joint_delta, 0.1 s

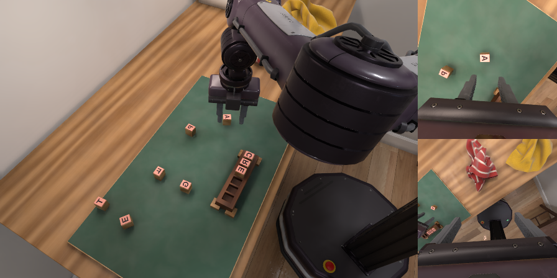R joints 162 -9 -134 83 -28 76 -161, 439 70 342, 0 0 -100, 0 -100 0, 110. L joints 5 110 -11 122 -75 13 -96, 347 415 80, 0 0 -100, -61 -79 0, 44. Torso joints 632. Base. Camera 5 696 604, 49 -31 -82, -53 -85 0

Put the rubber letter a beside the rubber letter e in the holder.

R500501500501500500500500 L345515630466533503568500 B500500500
